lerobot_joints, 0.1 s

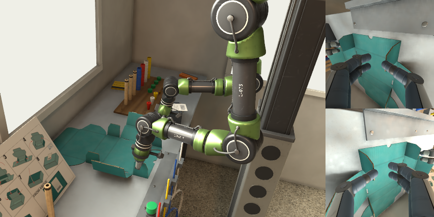R joints -12 -20 104 -8 -77 -76, 349 -107 88, 12 55 -83, -8 84 54, 21, tips 0 -12 141, 12 26 147, -12 26 147. L joints -15 -20 104 -9 -78 -73, 348 93 89, 12 -55 -83, 8 84 -54, 22, tips 0 12 141, 12 -26 147, -12 -26 147. Torso joints 808. Base. Camera 69 1042 920, 19 -84 -51, -96 -27 9
{"right_j1.pos": -12.0, "right_j2.pos": -20.3, "right_j3.pos": 104.3, "right_j4.pos": -8.4, "right_j5.pos": -77.4, "right_j6.pos": -76.4, "right_grip.pos": 17, "right_thumb_x.pos": 0.0, "right_thumb_y.pos": -12.2, "right_thumb_z.pos": 140.8, "right_index_x.pos": 11.5, "right_index_y.pos": 26.1, "right_index_z.pos": 146.5, "right_middle_x.pos": -11.5, "right_middle_y.pos": 26.1, "right_middle_z.pos": 146.5, "left_j1.pos": -15.4, "left_j2.pos": -20.0, "left_j3.pos": 104.2, "left_j4.pos": -8.9, "left_j5.pos": -78.1, "left_j6.pos": -72.7, "left_grip.pos": 17, "left_thumb_x.pos": 0.0, "left_thumb_y.pos": 12.4, "left_thumb_z.pos": 141.3, "left_index_x.pos": 11.5, "left_index_y.pos": -26.5, "left_index_z.pos": 146.5, "left_middle_x.pos": -11.5, "left_middle_y.pos": -26.5, "left_middle_z.pos": 146.5, "t1.pos": 807.6, "forward.pos": 0.0, "left.pos": 0.0, "turn_left.pos": 0.0}

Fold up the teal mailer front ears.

{"right_j1.pos": -14.3, "right_j2.pos": -19.5, "right_j3.pos": 101.5, "right_j4.pos": -3.7, "right_j5.pos": -74.6, "right_j6.pos": -74.9, "right_grip.pos": 26, "right_thumb_x.pos": 0.0, "right_thumb_y.pos": -24.4, "right_thumb_z.pos": 145.9, "right_index_x.pos": 11.5, "right_index_y.pos": 26.5, "right_index_z.pos": 146.6, "right_middle_x.pos": -11.5, "right_middle_y.pos": 26.5, "right_middle_z.pos": 146.6, "left_j1.pos": -17.8, "left_j2.pos": -19.1, "left_j3.pos": 101.3, "left_j4.pos": -4.3, "left_j5.pos": -75.1, "left_j6.pos": -71.1, "left_grip.pos": 26, "left_thumb_x.pos": 0.0, "left_thumb_y.pos": 25.0, "left_thumb_z.pos": 145.9, "left_index_x.pos": 11.5, "left_index_y.pos": -26.1, "left_index_z.pos": 146.6, "left_middle_x.pos": -11.5, "left_middle_y.pos": -26.1, "left_middle_z.pos": 146.6, "t1.pos": 807.3, "forward.pos": -0.1, "left.pos": 0.0, "turn_left.pos": 0.0}
